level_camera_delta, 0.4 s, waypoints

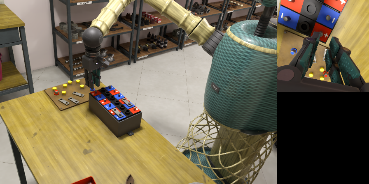R -146 685 1030, 1 100 0, -68 1 -73, 23. Base. Camera 835, 6 57 82, 99 -11 0

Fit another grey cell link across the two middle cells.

R419549527500492501500 B500500500
